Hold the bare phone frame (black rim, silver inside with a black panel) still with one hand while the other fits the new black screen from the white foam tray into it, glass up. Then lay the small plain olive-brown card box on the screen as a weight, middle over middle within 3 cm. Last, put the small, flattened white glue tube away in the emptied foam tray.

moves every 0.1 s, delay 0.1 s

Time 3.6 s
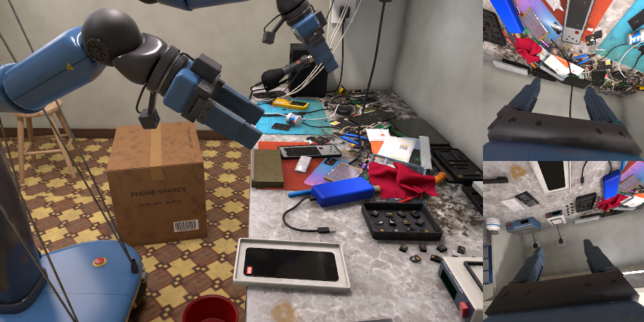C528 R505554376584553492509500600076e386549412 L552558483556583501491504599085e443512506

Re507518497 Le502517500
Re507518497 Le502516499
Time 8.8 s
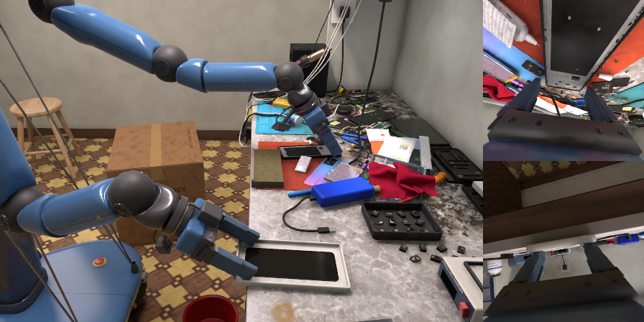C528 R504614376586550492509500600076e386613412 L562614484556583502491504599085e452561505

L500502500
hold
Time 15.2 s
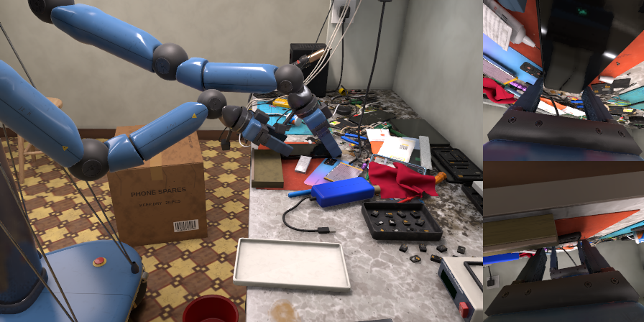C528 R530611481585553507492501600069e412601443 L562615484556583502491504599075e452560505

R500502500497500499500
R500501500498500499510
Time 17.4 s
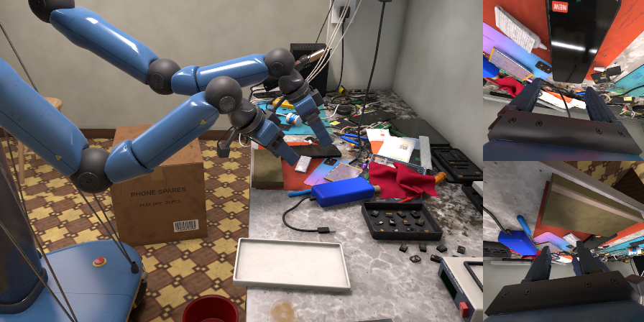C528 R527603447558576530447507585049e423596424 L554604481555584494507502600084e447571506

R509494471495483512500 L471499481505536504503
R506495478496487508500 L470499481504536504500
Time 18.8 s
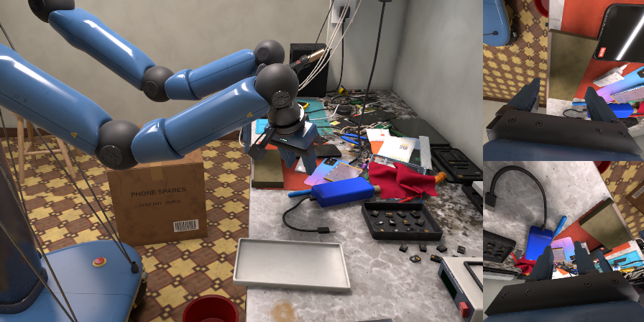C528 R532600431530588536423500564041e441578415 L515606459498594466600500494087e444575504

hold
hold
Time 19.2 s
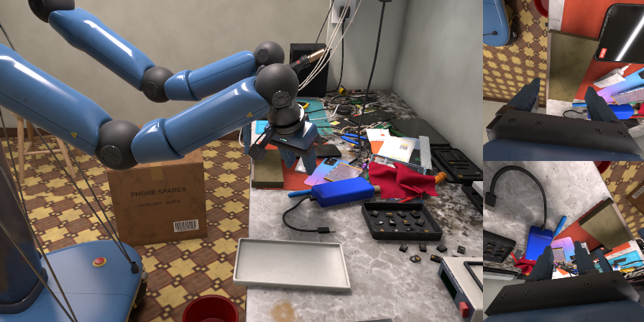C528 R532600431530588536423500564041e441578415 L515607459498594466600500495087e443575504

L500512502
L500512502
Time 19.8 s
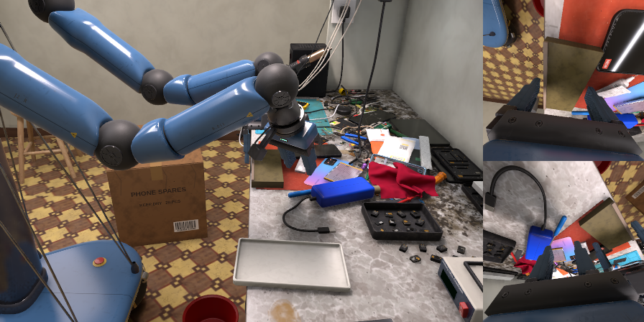C528 R532600431530588536423500564041e441578415 L515613460498594466600500495087e442577505

hold
hold
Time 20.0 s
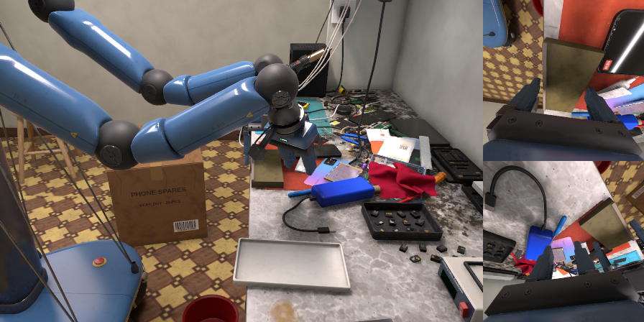C528 R532600431530588536423500564041e441578415 L515614460498594466600500495081e442577505

hold
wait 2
L499493500
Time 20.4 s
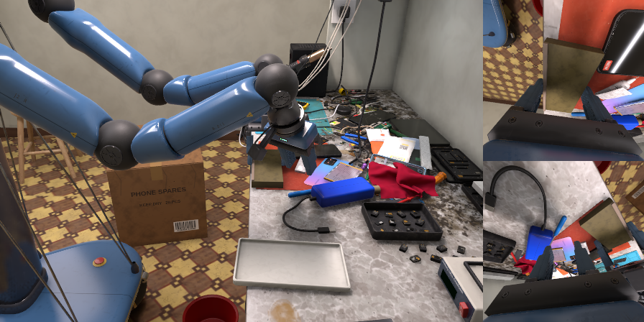C528 R532600431530588536423500564041e441578415 L515614460498594466600500495074e442577505

L500485500500499500500
L504476502500496500500
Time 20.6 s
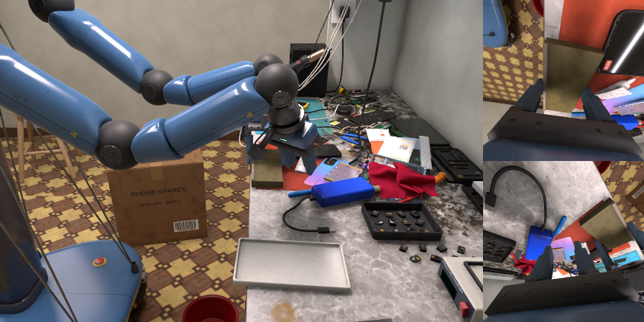C528 R532600431530588536423500564041e441578415 L515613460498594466600500495074e442577505

L507473505500492500500
L512482508499481500500
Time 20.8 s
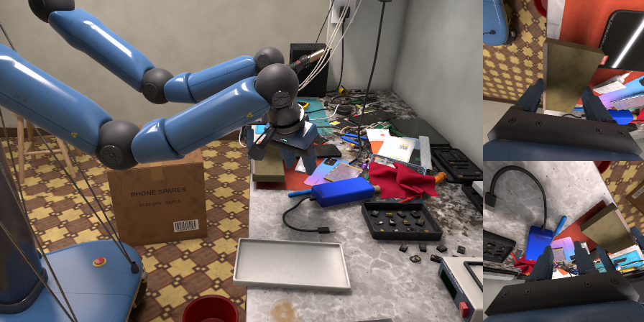C528 R532600431530588536423500564041e441578415 L516608461499594466600500498074e443576505

L516493511499471501500
L519499513499467501500
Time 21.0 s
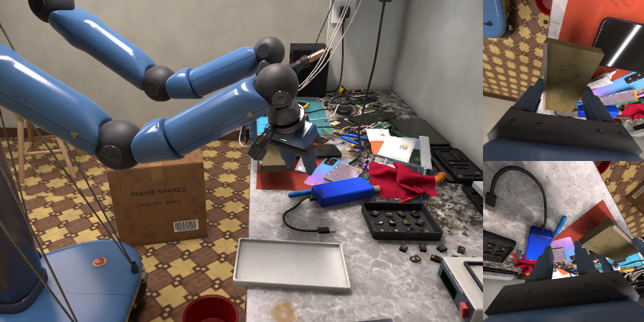C528 R532600431530588536423500564041e441578415 L518604462504594466599500512074e444575505

L520500514499467501500
L520500515500467501500
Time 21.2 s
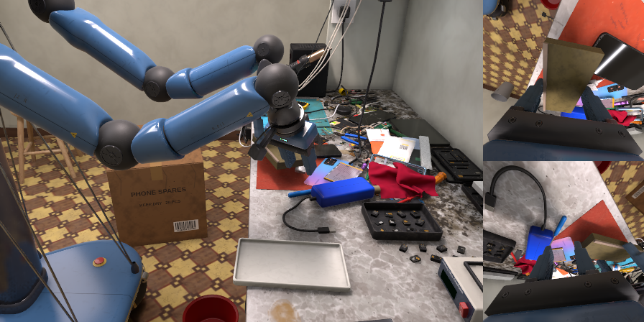C528 R532600431530588536423500564041e441578415 L523604465512594467593501536074e444576506

L520500516500467500500
L520500516499466500500
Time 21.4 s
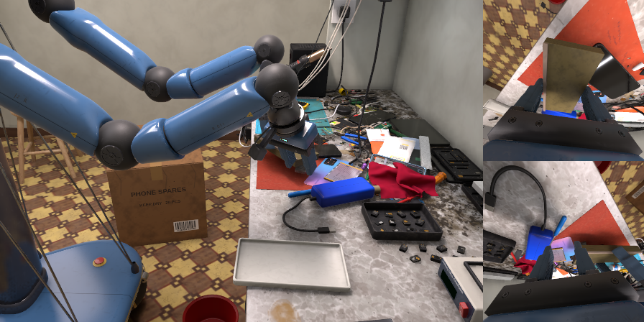C528 R532600431530588536423500564041e441578415 L527604468519594471581502559074e444576507

L519500516499466500500
L519499515499467500500
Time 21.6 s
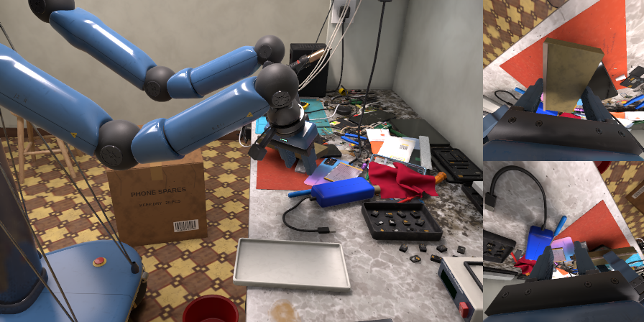C528 R532600431530588536423500564041e441578415 L532604472526594476563503578074e444575507

L519500515499467501500
L517500514500468501500
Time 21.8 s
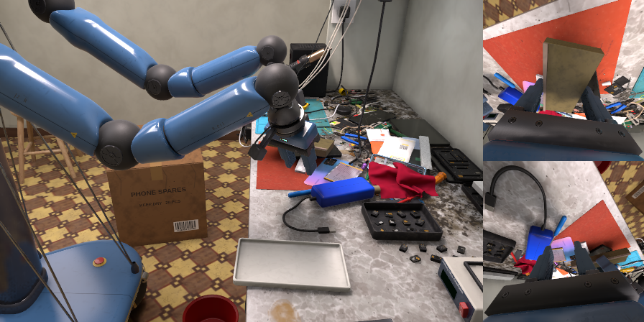C528 R532600431530588536423500564041e441578415 L537604476531594485535504594074e446572506

L513500512500471500500
L509501509500478500500
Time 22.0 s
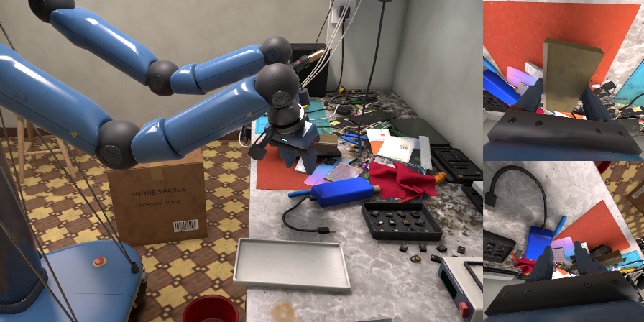C528 R532600431530588536423500564041e441578415 L540605479533594491516504599074e447570506

L506504507500485500500
L505508505
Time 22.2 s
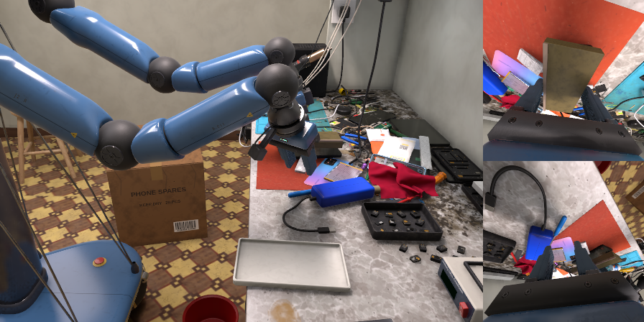C528 R532600431530588536423500564041e441578415 L543605481534594498496504600074e449567505

L503513503
L502513502
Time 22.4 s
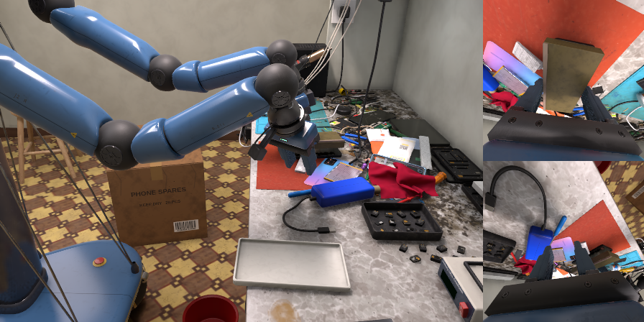C528 R532600431530588536423500564041e440578415 L544608482534594499492504600074e449567505

L500511500
L499506500
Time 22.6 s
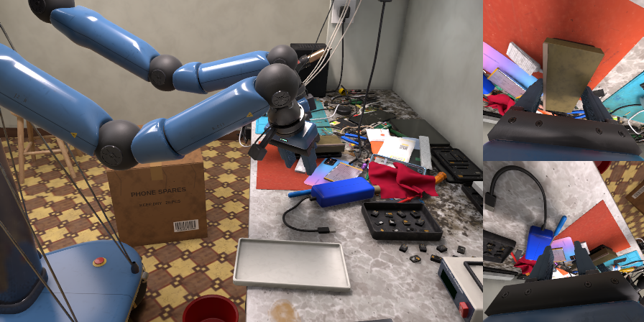C528 R532600431530588536423500564041e440578415 L545610482534594499492504600074e449567505

L499502500
L500500500500499500500
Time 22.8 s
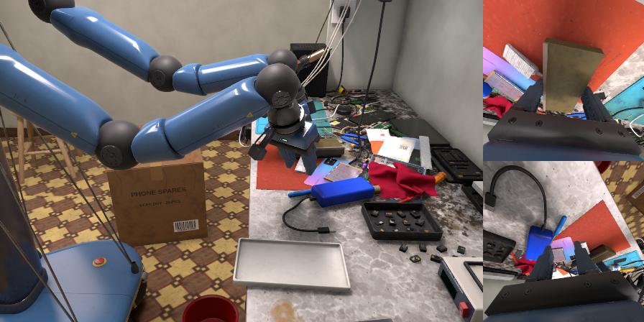C528 R532600431530588536423500564041e441578415 L544612482534594499493504600074e448568505

hold
hold
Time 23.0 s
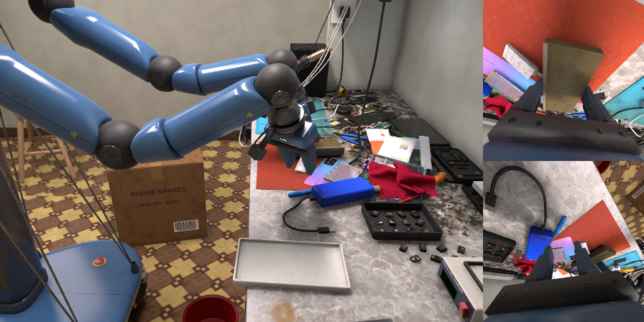C528 R532600431530588536423500564041e441578415 L544612482534594499492504600074e448568505

L500500500500500500511
hold
hold
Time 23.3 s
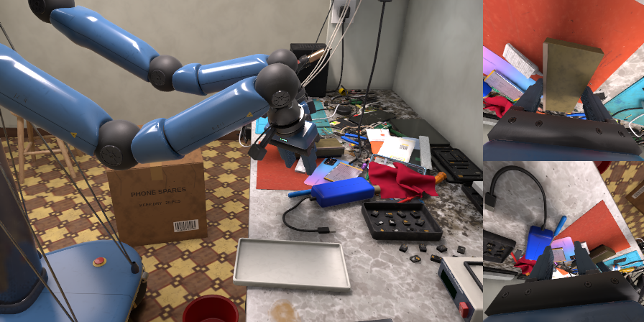C528 R532600431530588536423500564041e441578415 L544612482534594499492504600074e448568505

hold
R500500502 L499499500
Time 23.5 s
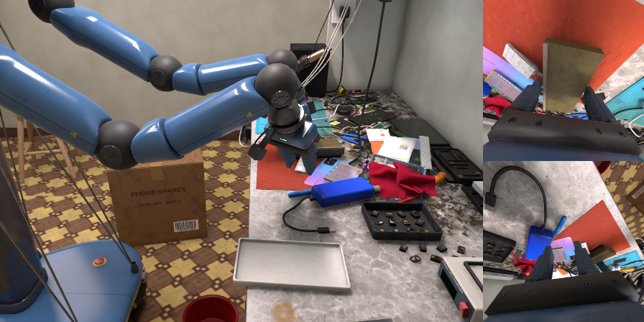C528 R532600431530588536423500564041e441578415 L545612482534594499492504600085e448568505

R502500508500499500500 L499492500
R503500517500496500500 L499485501
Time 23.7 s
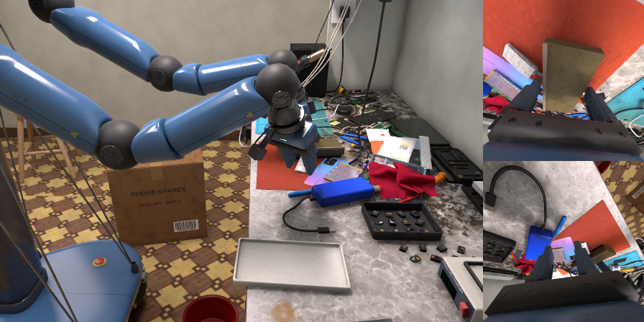C528 R532600431530588536423500564041e441578415 L544612482534594499492504600085e448568505

R505500528500494500500 L497478510
R508501537500492500500 L492474522
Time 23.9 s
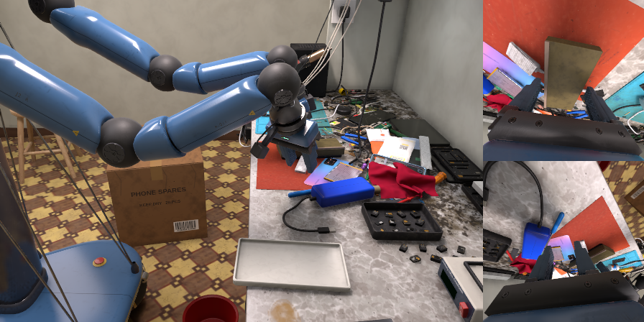C528 R533600435529588537421500561041e441577417 L544609482534594499492504600085e449567505

R510501544500490500500 L487479536
R510502547500490500500 L485486546
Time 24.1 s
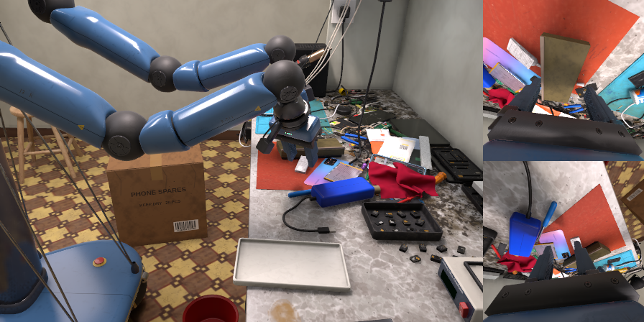C528 R535600443526588539417500556041e444574420 L543603487534594499492504600085e448569507

R509502544500490499500 L484491547
R507503537500491499500 L485492542
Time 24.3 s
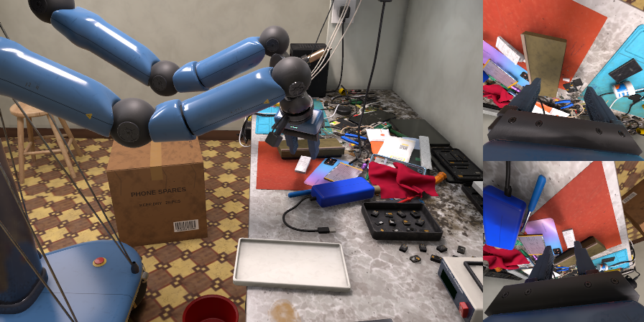C528 R537601453523588541413500550041e447569425 L540600497535594499492504600085e446574513

R505507524500494500500 L488493532500500500500
R502509511 L492495522
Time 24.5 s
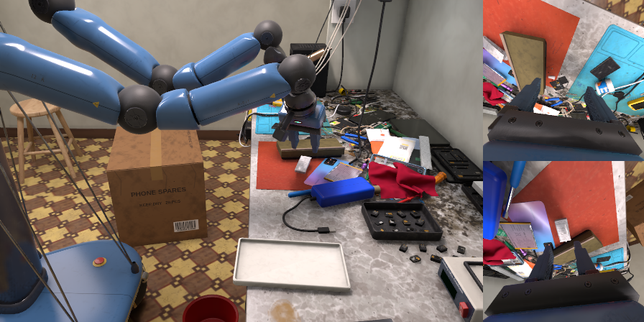C528 R539602462520588542410500543041e449564429 L536598506535594499492504600085e445578517

R501508504 L496498511
R501504500 L499499503
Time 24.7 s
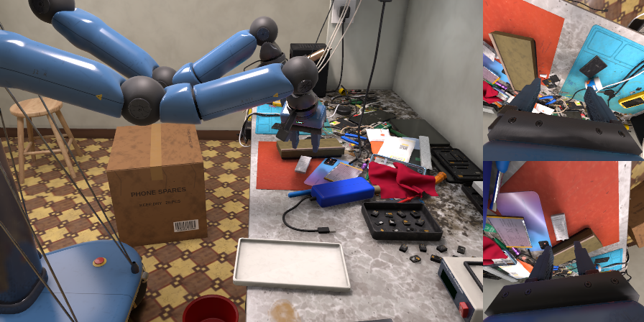C528 R540604465519589543409500541041e450562430 L535597512535594498492505600085e444579520

R500501499
hold
